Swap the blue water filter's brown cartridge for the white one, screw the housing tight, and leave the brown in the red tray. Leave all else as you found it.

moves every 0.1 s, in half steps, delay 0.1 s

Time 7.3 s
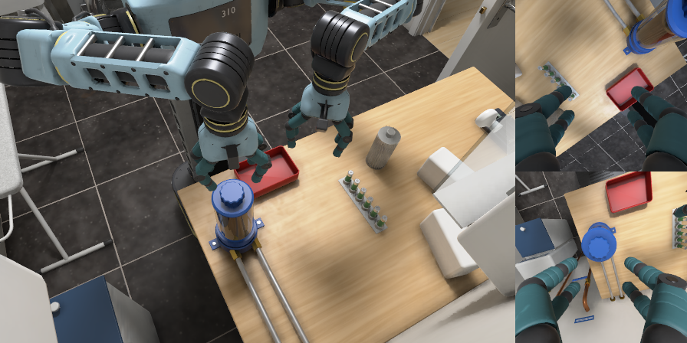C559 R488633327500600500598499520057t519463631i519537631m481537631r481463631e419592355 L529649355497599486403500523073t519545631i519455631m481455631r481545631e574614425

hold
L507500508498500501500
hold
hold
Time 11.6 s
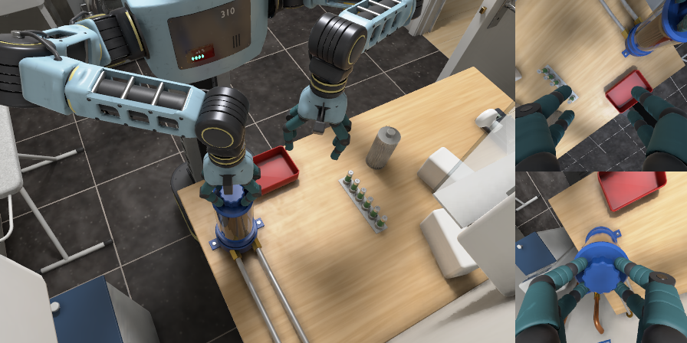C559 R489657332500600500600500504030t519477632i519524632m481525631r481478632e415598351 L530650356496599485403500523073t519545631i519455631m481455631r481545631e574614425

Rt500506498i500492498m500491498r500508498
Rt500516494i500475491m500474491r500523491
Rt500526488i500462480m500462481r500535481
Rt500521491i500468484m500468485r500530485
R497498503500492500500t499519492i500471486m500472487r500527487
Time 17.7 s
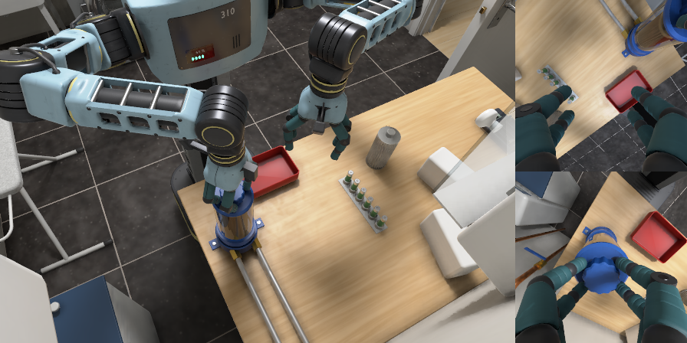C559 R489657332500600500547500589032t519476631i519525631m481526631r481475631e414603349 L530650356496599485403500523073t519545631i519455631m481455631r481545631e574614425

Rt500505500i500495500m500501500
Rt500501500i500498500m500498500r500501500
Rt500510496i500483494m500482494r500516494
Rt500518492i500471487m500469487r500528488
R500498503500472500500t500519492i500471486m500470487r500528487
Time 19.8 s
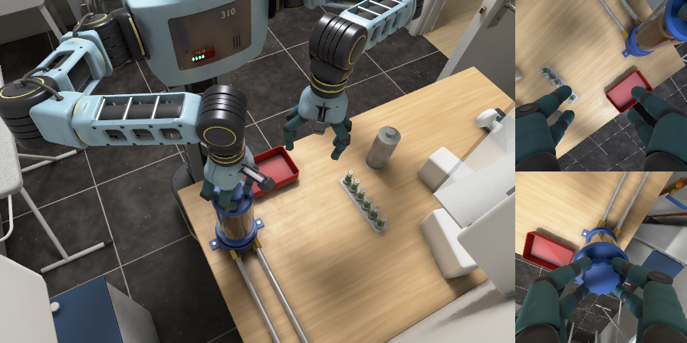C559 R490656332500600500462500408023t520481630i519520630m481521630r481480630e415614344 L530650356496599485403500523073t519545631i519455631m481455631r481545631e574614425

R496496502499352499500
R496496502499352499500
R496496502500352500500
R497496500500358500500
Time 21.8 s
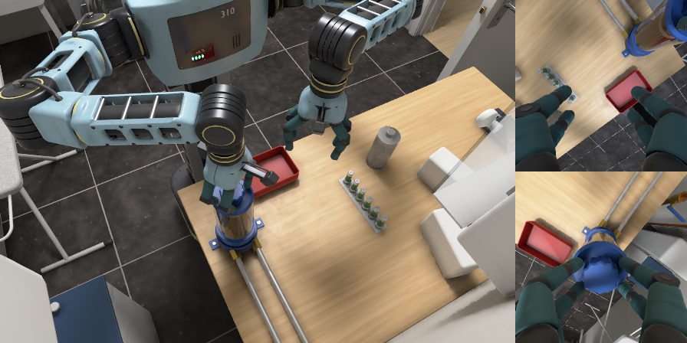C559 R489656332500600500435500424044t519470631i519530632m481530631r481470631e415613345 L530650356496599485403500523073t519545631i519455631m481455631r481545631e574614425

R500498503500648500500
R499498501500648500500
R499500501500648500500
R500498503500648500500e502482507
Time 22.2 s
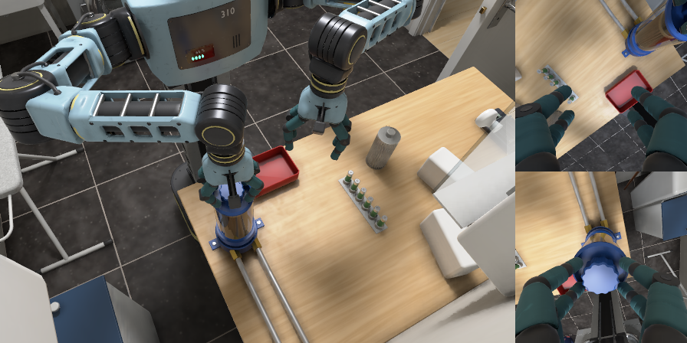C559 R489656332500600500400500502044t519470631i519530632m481530631r481470631e414610346 L530650356496599485403500523073t519545631i519455631m481455631r481545631e574614425

R500500503500648500500
R499498504500648500500
R499498504500648500500
R499498501500648500500e503478508
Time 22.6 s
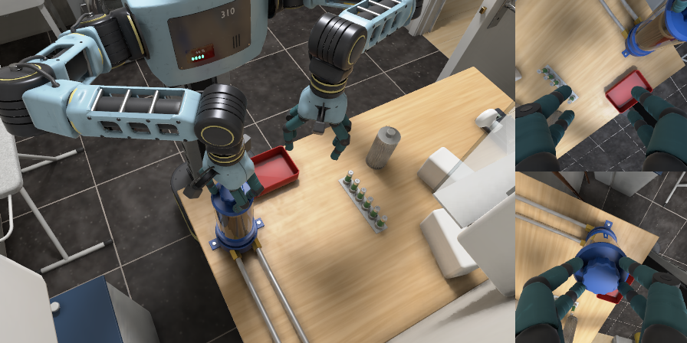C559 R489656332500600500448500586044t519470631i519530632m481530631r481470631e414607347 L530650356496599485403500523073t519545631i519455631m481455631r481545631e574614425

R499498501500648500500
R499498501501634501500
R500500503501610501500
R500500503500578500500t500505500i500494500m500496501r500506500
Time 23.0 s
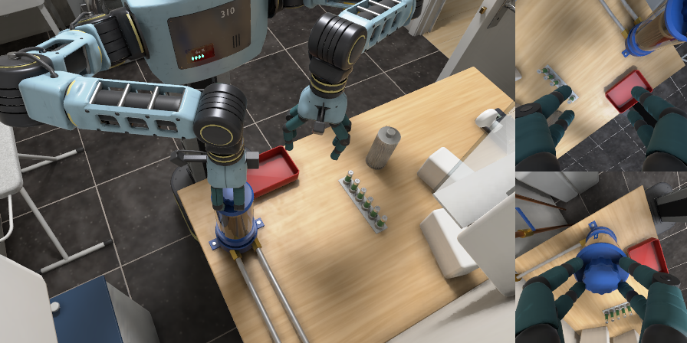C559 R489656332500600500515500599044t519470631i519530632m481530631r481470631e414604348 L530650356496599485403500523073t519545631i519455631m481455631r481545631e574614425

R500500503500546500500
R499498501500522500500t500505500i500494500m500496501r500506500
R499498501500510500500t500505500i500494500m500495500r500506500
Rt500505500i500493500m500494500r500506500
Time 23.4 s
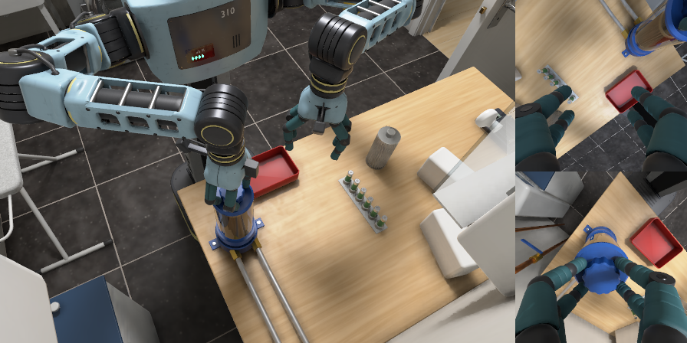C559 R489656332500600500536500593032t519476631i519524632m481526632r481477631e414603349 L530650356496599485403500523073t519545631i519455631m481455631r481545631e574614425

Rt500505500i500498500m500497500r500501500
Rt500506498i500490496m500491497r500509497
Rt500516494i500474489m500475490r500525489
R500500503500490500500t500519492i500468485m500469486r500531485
R500498503500450500500
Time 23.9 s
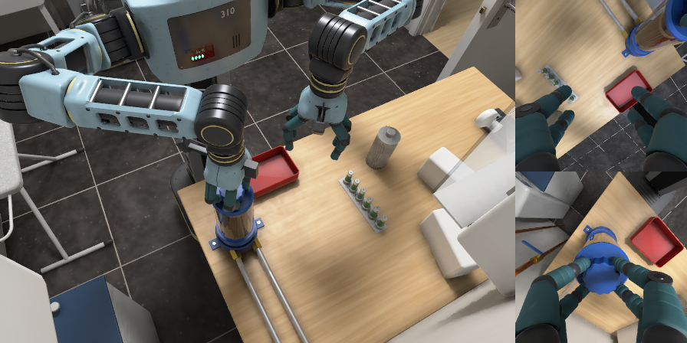C559 R489656332500600500533500594024t519480630i519521631m481522631r481480631e414603349 L530650356496599485403500523073t519545631i519455631m481455631r481545631e574614425

R497496503500402500500t499520492i500467483m500468485r500532484
R497496503500370500500t499520491i500466482m500467484r500533483e501516493
R497496503499356499500t499522490i500463479m500464481r500536480
R497496503499352499500t499524488i500461477m500462479r500539477
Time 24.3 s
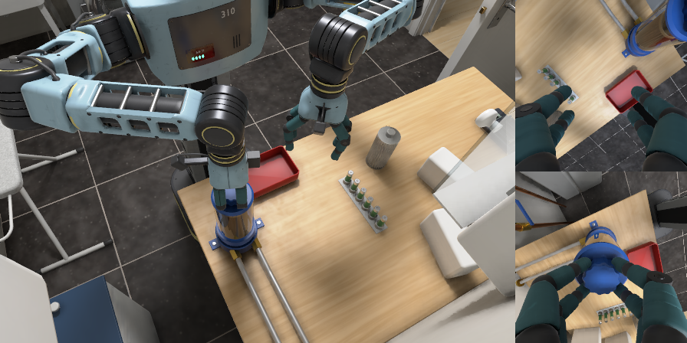C559 R489656332500600500460500591024t519481630i519520631m481522631r481480631e414606347 L530650356496599485403500523073t519545631i519455631m481455631r481545631e574614425

R497496503499352499500
R497496503500352500500e505514494
R497496503497352500500
R497496503497352500500
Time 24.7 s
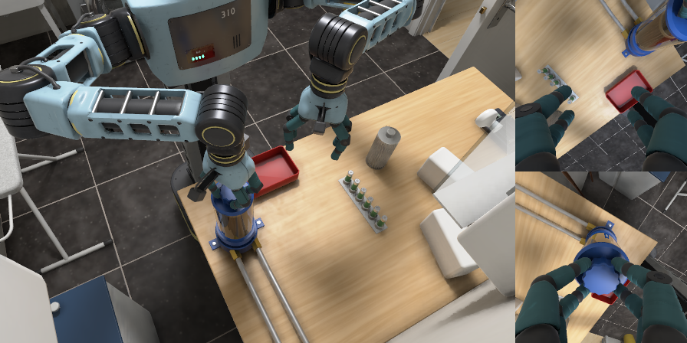C559 R490656332500600500407500537023t519481630i519520631m481522631r481480631e414609346 L530650356496599485403500523073t519545631i519455631m481455631r481545631e574614425

R497496503499352499500
R497496503500352500500
R496496502500352500500e504514496
R496496502499352499500
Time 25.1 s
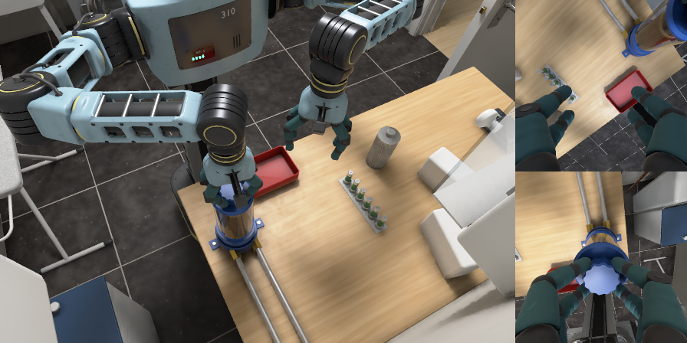C559 R490656332499600500419500441023t519481630i519520631m481522631r481480631e415612345 L530650356496599485403500523073t519545631i519455631m481455631r481545631e574614425

R496496502499352499500
R496496502500352500500
R496496502500352500500e504512496
R496496502500352500500
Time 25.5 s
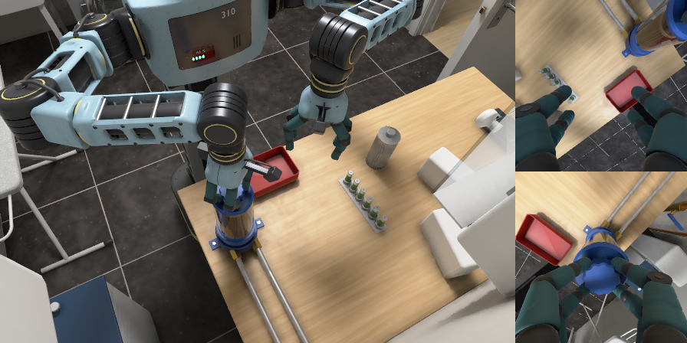C559 R490656332499600500484500401023t519481630i519520631m481522631r481480631e415614344 L530650356496599485403500523073t519545631i519455631m481455631r481545631e574614425

R496496502501352499500
R496496502501352499500
R497496500500356500500e503512497
R497496500500376500500
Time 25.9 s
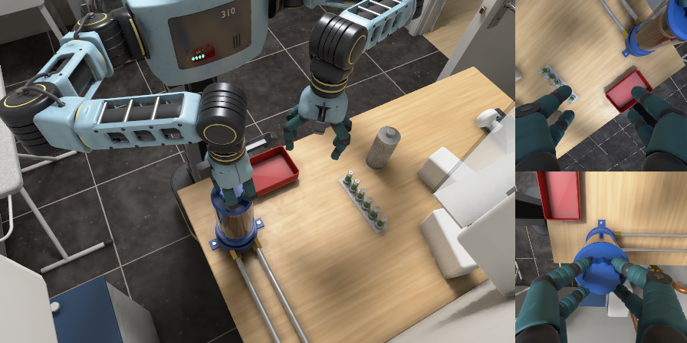C559 R490655332500600500573500432023t519481630i519520631m481522631r481480631e415617344 L530650356496599485403500523073t519545631i519455631m481455631r481545631e574614425

R497496500500404500500t499518493i500469485m500470486r500531485
R497496500500438500500t500506498i500489497m500489497r500511497
R497496500500464500500t500499500i500501500m500501500r500499500
Rt500497500i500503500m500503500r500497500
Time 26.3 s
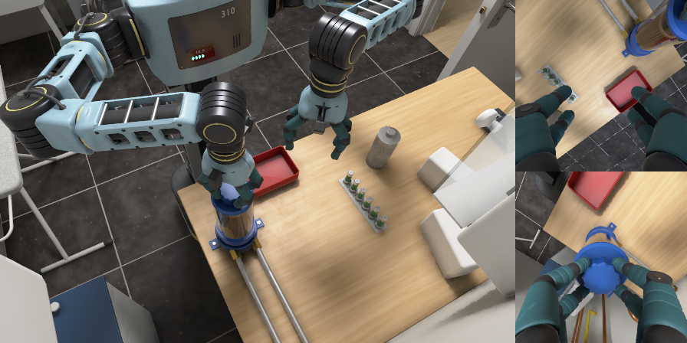C559 R489655332500600499593500462026t520479630i519522631m481523631r481478631e415617343 L530650356496599485403500523073t519545631i519455631m481455631r481545631e574614425

R497498500500502500500t500496500i500504500m500504500r500496500
R499498501500548500500t499492501i500508500m500507500r500492500
R499498501501598499500t499491501i500508500m500507500e500488503
R499500501501632499500t499494501m500503500r500495500
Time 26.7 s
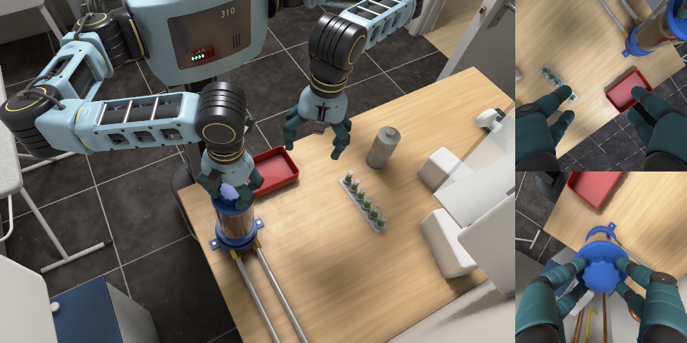C559 R489655332500600500582500443041t519471631i519529631m481529631r481472631e415617343 L530650356496599485403500523073t519545631i519455631m481455631r481545631e574614425

R497498503500644500500t500498500i500502500r500498500
R499500504500648500500t500501500
R499498504500648500500i500499500
R500498503500648500500e500484506
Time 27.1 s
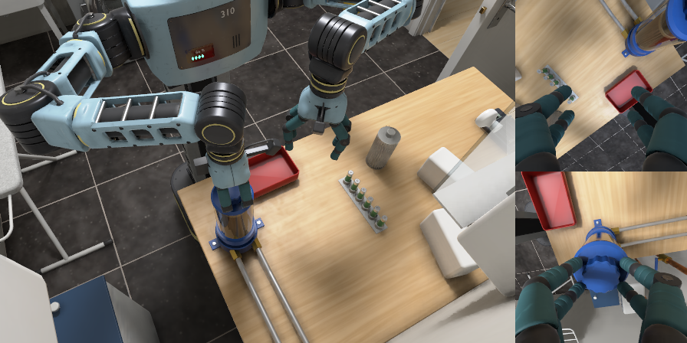C559 R489655332500600500497500400045t519470631i519531631m481530631r481470631e415615344 L530650356496599485403500523073t519545631i519455631m481455631r481545631e574614425

R500498503500648500500
R500500503500648500500
R499498501500648500500
R499498501500648500500
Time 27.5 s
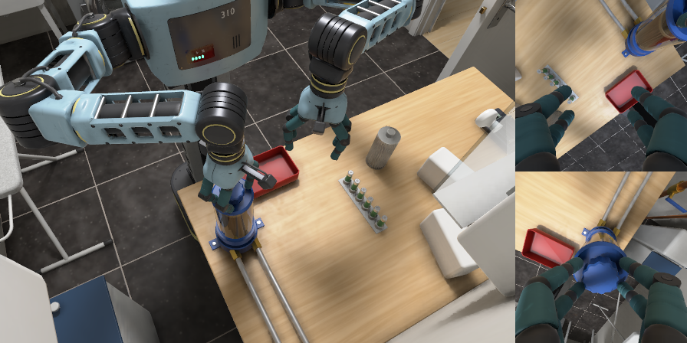C559 R489655332500600500428500431044t519470631i519530631m481530631r481470631e415612345 L530650356496599485403500523073t519545631i519455631m481455631r481545631e574614425

R499498501500648500500e500482506
R499500504500648500500
R499498504500648500500
R500498503500648500500
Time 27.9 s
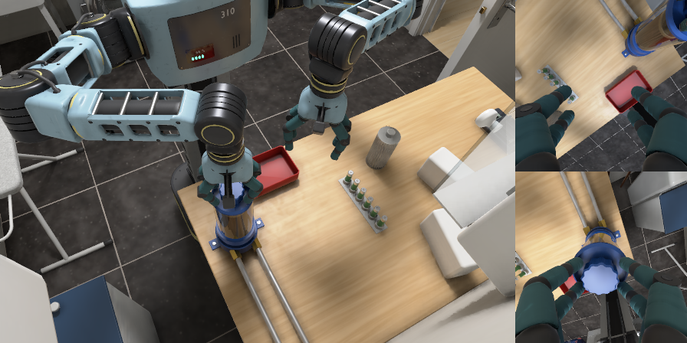C559 R489655332500600500401500513044t519470631i519530631m481530631r481470631e414609346 L530650356496599485403500523073t519545631i519455631m481455631r481545631e574614425

R499498501500648500500e503478508
R499498501500648500500
R500498503500648500500
R500498503500648500500
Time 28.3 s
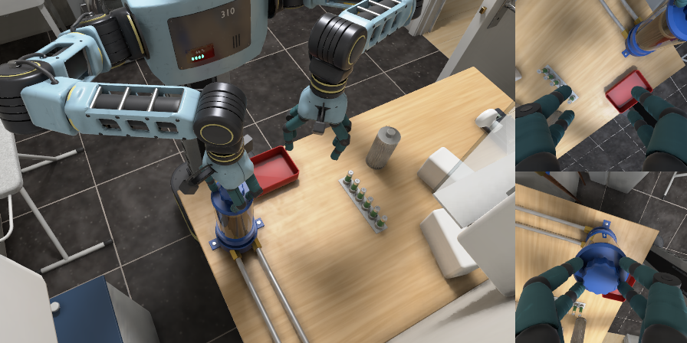C559 R489655332500600500448500585044t519470631i519530631m481530631r481470631e414606347 L530650356496599485403500523073t519545631i519455631m481455631r481545631e574614425

R500500503500644500500
R500500503501622501500
R499498501501594501500t500505500i500495500m500495500r500505500
R499498501500560500500
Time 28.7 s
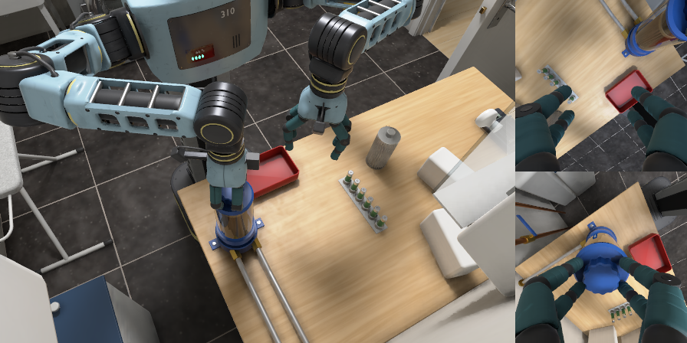C559 R489655332500600500521500598042t519471631i519530631m481529631r481471631e414604348 L530650356496599485403500523073t519545631i519455631m481455631r481545631e574614425

R499498501500534500500t500505500i500494500m500495500r500505500
Rt500505500i500494500m500495500r500505500
R499498504500506500500t500505500i500494500m500495500r500505500
Rt500505500i500494500m500500499r500505500
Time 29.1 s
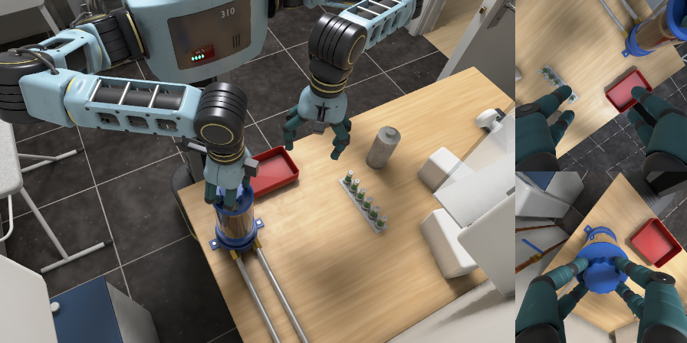C559 R489655332500600500535500594030t519477631i519523632m481525631r481477631e414603349 L530650356496599485403500523073t519545631i519455631m481455631r481545631e574614425

Rt500502499i500498499m500498499r500502499
R499500501t500511496i500483494m500482494r500517494
Rt500520491i500469485m500468486r500530486
R500498503500474500500i500470486m500469487r500529487
R499498501500426500500e503506497
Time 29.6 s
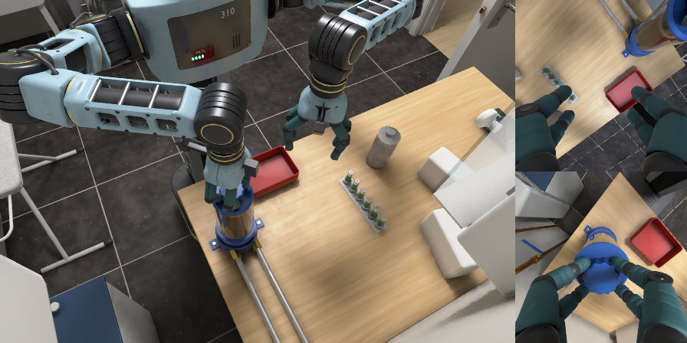C559 R489655332500600500535500594024t519480630i519521631m481523630r481479630e414603348 L530650356496599485403500523073t519545631i519455631m481455631r481545631e574614425

R499496501500382500500t499518493i500470486m500470487r500529486
R499496501499360499500t499519492i500468484m500468485r500531485
R499496501499354499500t499522491i500465481m500464482r500535482
R497494503499352499500t499524489i500462478m500461479r500538479
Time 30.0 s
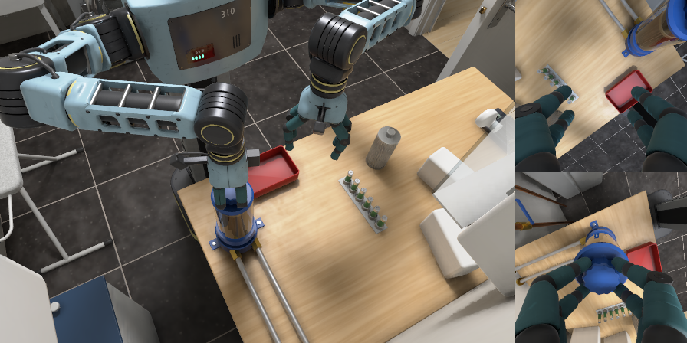C559 R489655332500600500469500595024t519481630i519520631m481522630r481479630e414606347 L530650356496599485403500523073t519545631i519455631m481455631r481545631e574614425

R497494503499352501500e505514494
R497494503497352500500m500462479r500538478
R497494503499352499500
R497492503499352499500
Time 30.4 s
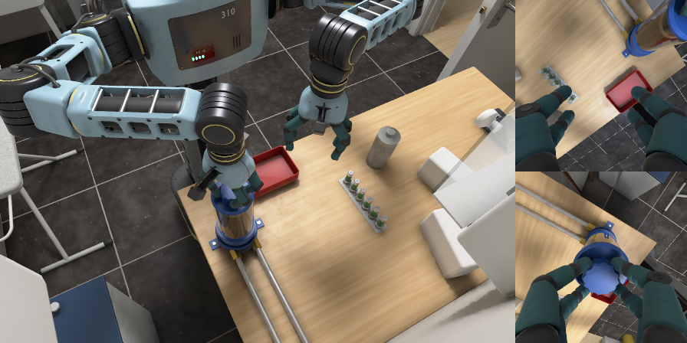C559 R489655332500600500407500536023t519481630i519520631m481522630r481479630e414609346 L530650356496599485403500523073t519545631i519455631m481455631r481545631e574614425

R497492503500352500500
R497492503499352499500e504510496
R497492503499352499500e506506497
R497492503499352499500
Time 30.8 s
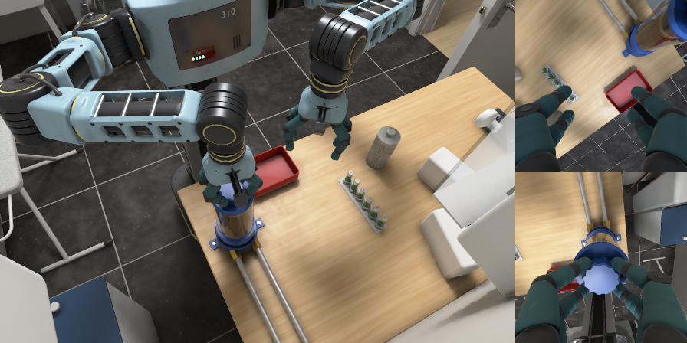C559 R490655332500600500413500450023t519481630i519520631m481522630r481479630e415611345 L530650356496599485403500523073t519545631i519455631m481455631r481545631e574614425

R497492503499352499500
R496490502500352500500
R496490502500352500500
R496490502500352500500
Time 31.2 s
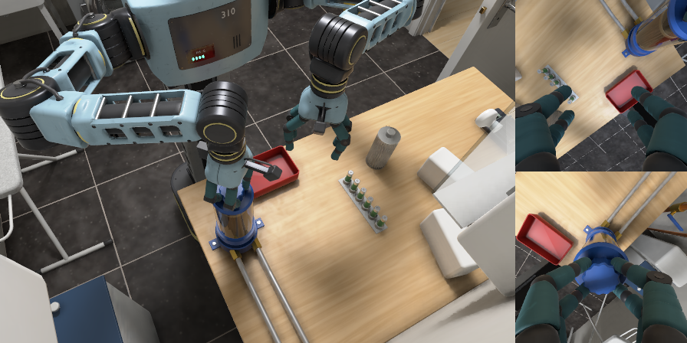C559 R490655332499600500484500401023t519481630i519520631m481522630r481479630e415614344 L530650356496599485403500523073t519545631i519455631m481455631r481545631e574614425

R496490502500370497500e506508497
R496492502501406499500e503502500
R500498503500442500500
R500498503500468500500
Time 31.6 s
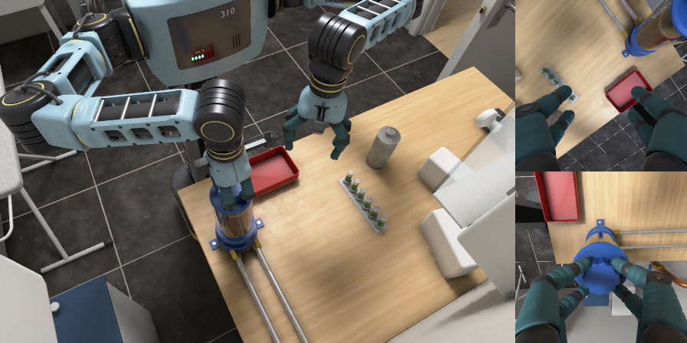C559 R489654332500600500556500417023t519481630i519520631m481522630r481479630e415615344 L529650356497599485403500523073t519545631i519455631m481455631r481545631e574614425

R500498503500484500500
hold
hold
hold
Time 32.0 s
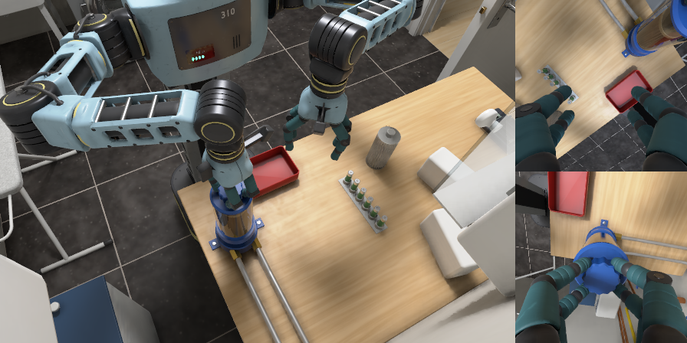C559 R489654332500600500561500421023t519481630i519520631m481522630r481479630e415615344 L530650356496599485403500523073t519545631i519455631m481455631r481545631e574614425

R500470503
R500442503
R500410503e518448516
R500392506e520428526
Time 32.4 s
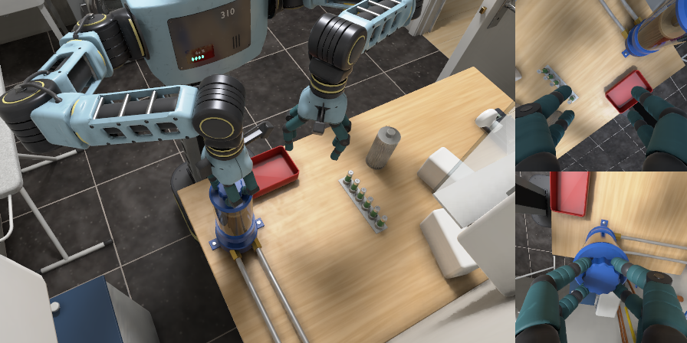C559 R489646332500600501561500421023t519481630i519520631m481522630r481479630e416612345 L530650356496599485403500523073t519545631i519455631m481455631r481545631e574614425

R499380504e520412537
R499378504e525416541
R494382503e525424544
R486392501e522438541
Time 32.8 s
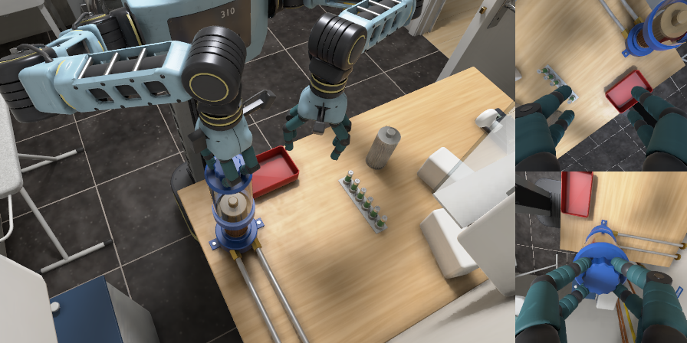C559 R489625332500600501561500421023t519481630i519520631m481522630r481479630e420597352 L530650356497599485403500523073t519545631i519455631m481455631r481545631e574614425

R462416495497506500500e493452534
R434444489497510500500e463470523 L494500500
R403470482500516500500e430488512 L474502490500504500500
R382488479500518500500e411496514 L446506476500508500500
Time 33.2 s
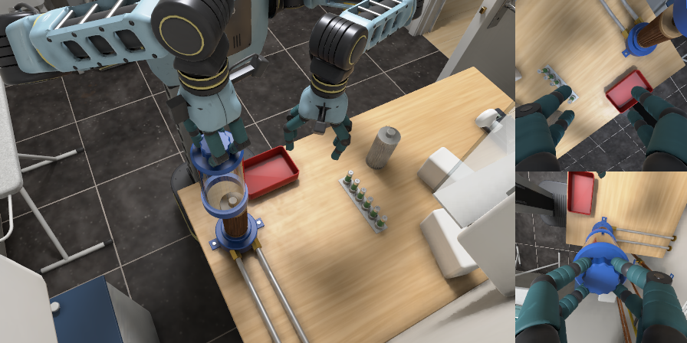C559 R480614330500600500557500418023t519481630i519520631m481522630r481479630e414591356 L529650355496599485403500524073t519545631i519455631m481455631r481545631e573614424

R370496476500520500500e402504516 L416510459500512500500
R367500476500520500500e404514516 L393512448500516500500
R376498479501518501500 L381514443499518499500
R390498481500516503500 L381516443499518499500
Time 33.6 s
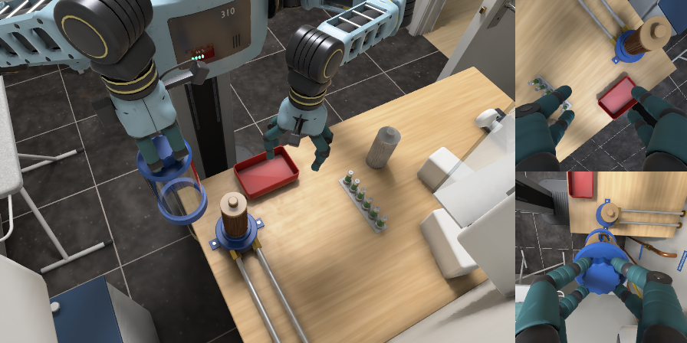C559 R460614326501600500548499412023t519481630i519520631m481522630r481479630e397593359 L515651348495599487405500530073t519545631i519455631m481455631r481545631e562613413

R416498485500512503500e451514512 L390516446497516500500
R442500493500510503500e465506514 L401514451497514500500
R469498499e482500511 L423510462497512500500
L446508476497510500500
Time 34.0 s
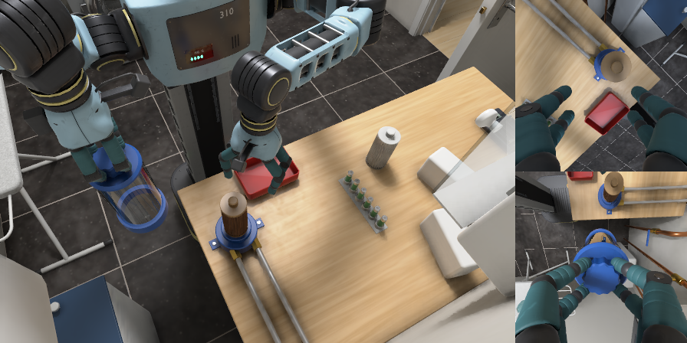C559 R445614322500600500542500409023t519481630i519520631m481522630r481479630e390595361 L495654337495599487408500540073t519545631i519455631m481455631r481545631e545614404

L470504489
hold
Rt499523490i501462478m501462480r501538478 L497498503499500501500
Ri501462478m501462479r501538477 L500498503
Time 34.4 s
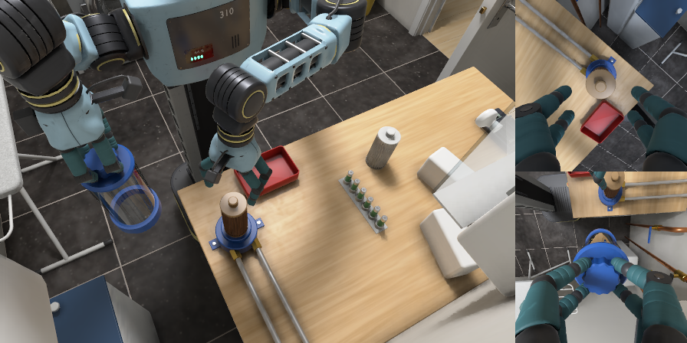C559 R445614322500600500541500409023t519481630i519520631m481522630r481479630e390594361 L491655335494599487409500542073t519545631i519455631m481455631r481545631e541614402

Ri501462478m501462479r501538477
Ri501462478m501462479r501538477
Ri501462478m501462479r501538478
Ri501462478m501462479r501538478
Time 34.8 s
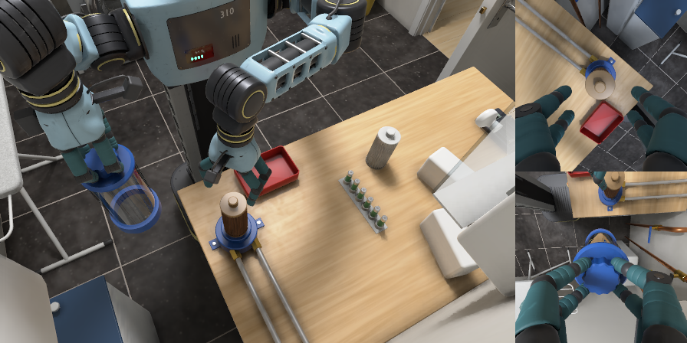C559 R445614322500600500541500409023t519481630i519520631m481522630r481479630e389594361 L491655335494599487409500542073t519545631i519455631m481455631r481545631e541614402

R503496506i501462478m501462479r501538478
Ri501462478m501462479r501538477
Ri501462478m501462479r501538477
Ri501462477m501462479r501538477
Ri501462477m501462479r501538477
Ri501462477m502462479r501538477
Ri502462477m502462479r501538477
Ri502462478m502462479r502538477 L503512503
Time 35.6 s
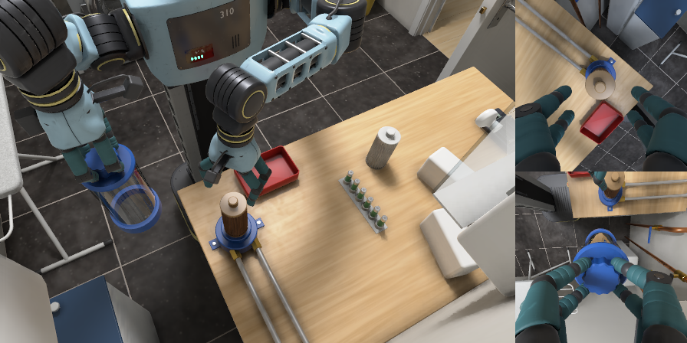C559 R445614323500600500541500409023t519481630i519520631m481522630r481479630e390594361 L491655335494599487409500542073t519545631i519455631m481455631r481545631e541614402

Ri502462477m502462479r502538477 L503538500
Ri502462477m502462479r502538477 L501564496t500498500i500502500m500502500r500498500
Ri502462477m502462479r502538477 L498582493t500494500i500508500m500508500r500492500
Ri502462477m502462479r502538477 L495588493t500498500i500502500m500502500r500498500
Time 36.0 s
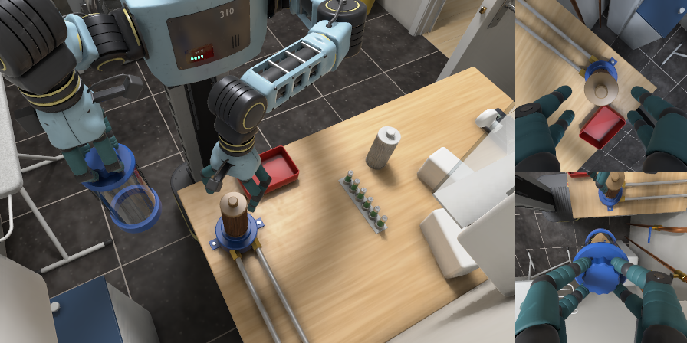C559 R445614323500600500541500409023t519481630i519520631m481522630r481479630e390594361 L491666334494599487409500542066t519542631i519459631m481459631r481541631e541619401

Ri502462477m502462479r502538477 L495588493t500494500i500508500m500508500r500492500
Ri502462477m502462479r502538477 L497580494t500495500i500505500m500505500r500495500
Ri502462477m502462479r502538477 L498564496t500495500
Ri502462477m502462479r502538477 L499542499t500495500i500505500m500505500r500495500
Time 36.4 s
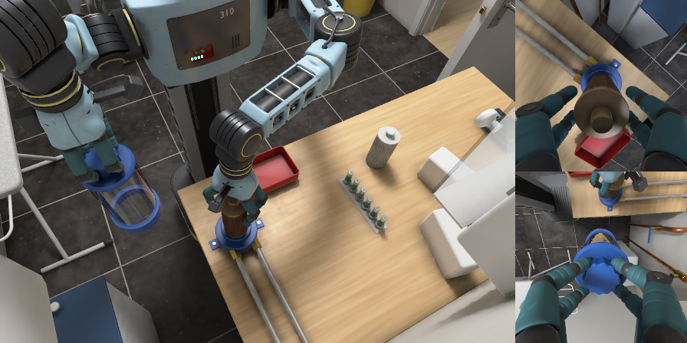C559 R445614323500600500541500409023t519481630i519520631m481522630r481479630e390594361 L490680332494599487409500542056t519537631i519464631m481464631r481536631e541625400

Ri502462477m502462479r502538477 Lt500495500i500505500m500505500r500495500
Ri502462477m502462479r502538477 L500506503t500495500i500505500m500505500r500495500
Ri502462477m502462479r502538477 Lt500495500i500505500m500505500r500495500
Ri502462477m502462479r502538477 Lt500495500i500505500m500505500r500495500
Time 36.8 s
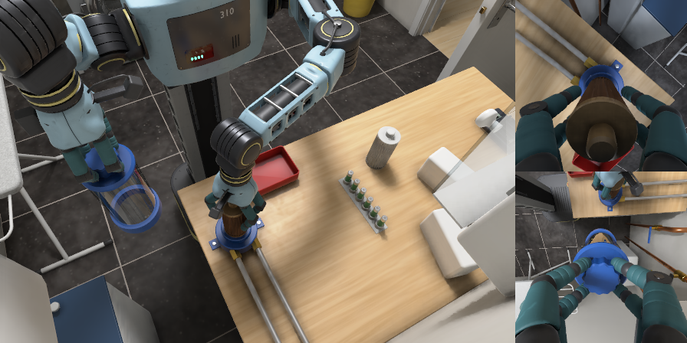C559 R445614323500600500541500409023t519481630i519520631m481522630r481479630e390594361 L490681332494599487409500542044t519530631i519470631m481470631r481530631e541627400

Ri502462477m502462479r502538477 Lt500495500i500505500m500505500r500495500
Ri502462477m502462479r502538477 Lt500495500i500506500m500506500r500494500
Ri502462477m502462479r502538477 Lt500499500i500502499m500502499r500498499
Ri502462477m502462479r502538477 L502494504t500496499i500508498m500508498r500492498
Ri502462477m502462479r502538477 L500476503t500492498i500514496m500513496r500486496
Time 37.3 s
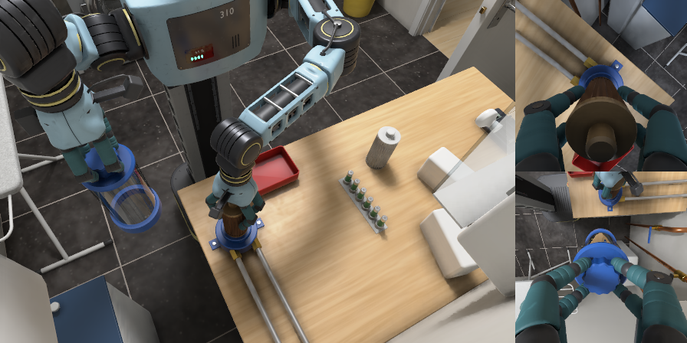C559 R445614323500600500541500409023t519481630i519520631m481522630r481479630e390594361 L490681332494599487409500542039t519527631i519472631m481473631r481528631e541627400

Ri502462477m502462479r502538477 L502452504t500490498i500516496m500516496r500484496
Rt498523490i502462477m502462479r502538477 L502436507t500491498
Ri502462477m502462479r502538477 L506436514
Ri502462477m502462479r502538477 L514456538
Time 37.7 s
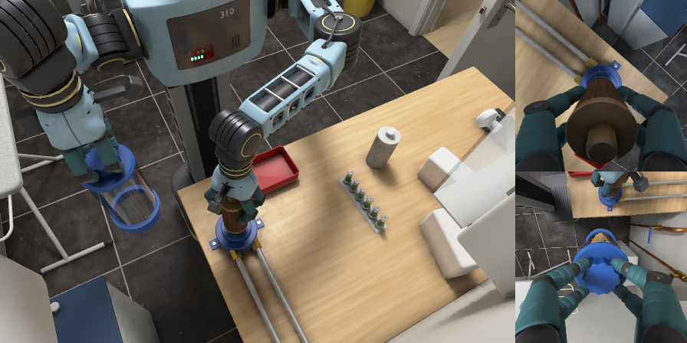C559 R445614323500600500541500409023t519481630i519520631m481522630r481480630e390594361 L490672332494599487409500542037t519526631i519473631m481474631r481527631e541622400

Ri502462477m502462479r502538477 L527484562500498500500
Ri502462477m502462479r502538477 L541508592500496500500
Ri502462477m502462479r502538477 L550520611501494499500
Ri502462477m502462479r502538477 L554528625503492500500
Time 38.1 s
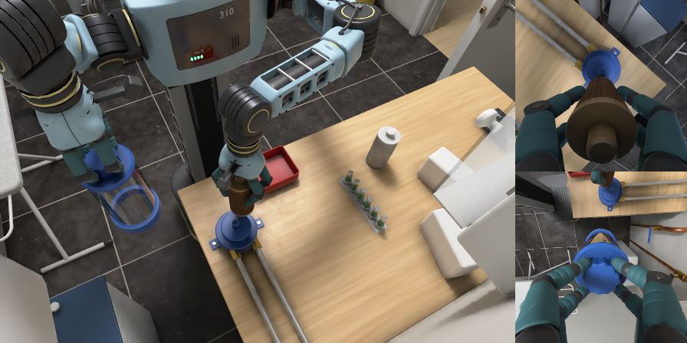C559 R445614322500600500541500409023t519481630i519520631m481522630r481480630e390594361 L496672345494599485409501540037t519526631i519473631m481474631r481527631e555621406

Ri502462477m502462479r502538477 L554530628503492500500
Ri502462477m502462479r502538477 L549530621504494501500
Ri502462477m502462479r502538477 L546528610506494500500
Ri502462477m502462479r502538477 L537522588
